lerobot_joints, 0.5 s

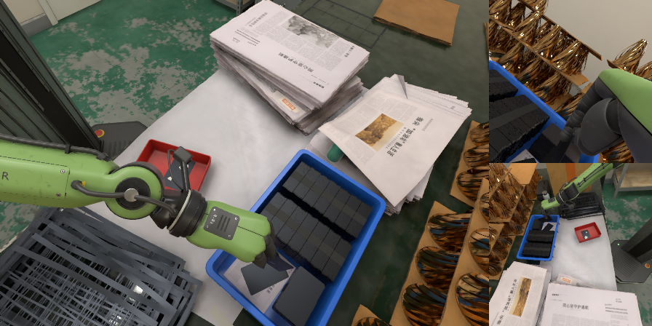R joints -8 55 78 -20 64, 504 -593 880, 42 -22 -88, 77 -43 48, 0, tips 7 52 118, 19 41 120, 6 45 63, -10 43 56. Torso joints 743. Camera 424 -678 1312, 15 49 -86, 98 -16 7
{"j1.pos": -8.1, "j2.pos": 55.1, "j3.pos": 78.1, "j4.pos": -19.6, "j5.pos": 64.2, "grip.pos": 0, "thumb_x.pos": 7.3, "thumb_y.pos": 51.6, "thumb_z.pos": 118.1, "index_x.pos": 18.8, "index_y.pos": 41.4, "index_z.pos": 119.9, "middle_x.pos": 6.4, "middle_y.pos": 45.2, "middle_z.pos": 62.9, "ring_x.pos": -10.0, "ring_y.pos": 43.1, "ring_z.pos": 55.6, "t1.pos": 743.0}

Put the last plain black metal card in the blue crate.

{"j1.pos": -4.9, "j2.pos": 52.0, "j3.pos": 76.5, "j4.pos": -22.3, "j5.pos": 48.0, "grip.pos": 0, "thumb_x.pos": 16.7, "thumb_y.pos": 57.0, "thumb_z.pos": 116.4, "index_x.pos": 19.8, "index_y.pos": 36.0, "index_z.pos": 116.9, "middle_x.pos": 6.5, "middle_y.pos": 45.1, "middle_z.pos": 63.0, "ring_x.pos": -10.0, "ring_y.pos": 42.3, "ring_z.pos": 56.3, "t1.pos": 742.9}
